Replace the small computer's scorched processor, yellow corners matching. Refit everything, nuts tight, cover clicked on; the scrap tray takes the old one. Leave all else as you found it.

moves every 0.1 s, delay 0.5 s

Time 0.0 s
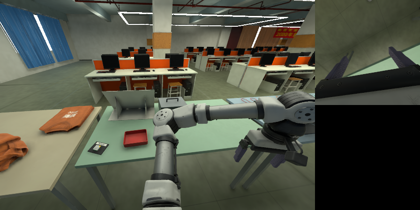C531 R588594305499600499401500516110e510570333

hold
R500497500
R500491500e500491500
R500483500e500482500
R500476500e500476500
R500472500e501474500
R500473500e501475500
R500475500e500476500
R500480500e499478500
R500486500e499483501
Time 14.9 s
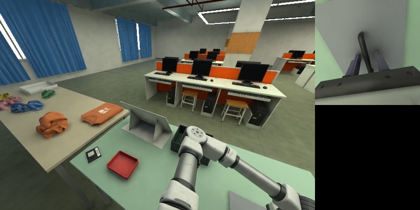C531 R610666275500600500453500412038e538589327

R490474524500493500540
R485478536500489500540
R481483546500484500529
R479486551500480500500
R478489554500478500500
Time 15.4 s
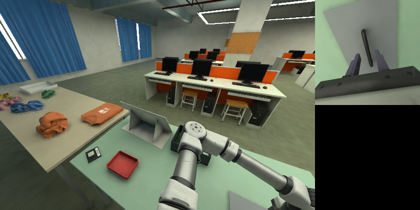C531 R609653276500600500454500411041e537583328

R478491554500477500500
R478494554500477500500e463500503
R478495554500477501500
R478497554500477501500
R478497554500478500500
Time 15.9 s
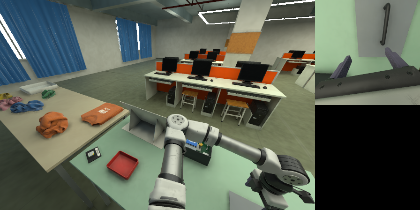C531 R601643297501600500479500402091e520576333

R478498554500478500500
R478498554500477500500
R478499554501477500500
R478500554501477500500
R478500555501477500500
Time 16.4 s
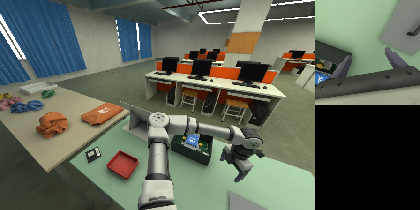C531 R589640325500600500520500402091e501575334

R478501554500477500500
R478501553500478500500
R479502550500479500500
R482502544501481500500
R486503535501484500500
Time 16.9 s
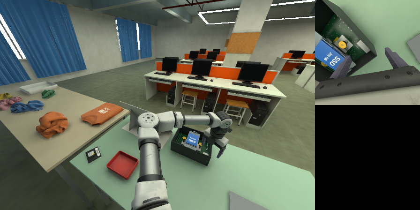C531 R578640353500600500557500418091e491575333

R491503523501489500500
R495503514500494500500
R498502507500497500500
hold
R500500500501500500500
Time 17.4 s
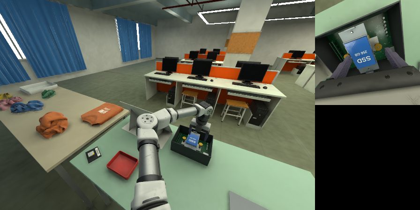C531 R568641378500600500583500445091e489576333

hold
hold
R500504500
R500508500499500500500
R500513500
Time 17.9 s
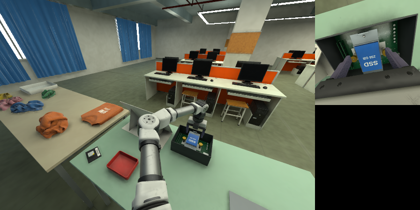C531 R566642383500600499588500452091e491577333

R500515500
R500514500
R500511500500500500491
R500507500
hold
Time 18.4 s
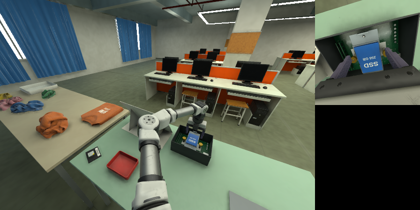C531 R566644383500600499588499452091e491578333

R500501500500500500491
hold
R500500500500500500491
hold
hold
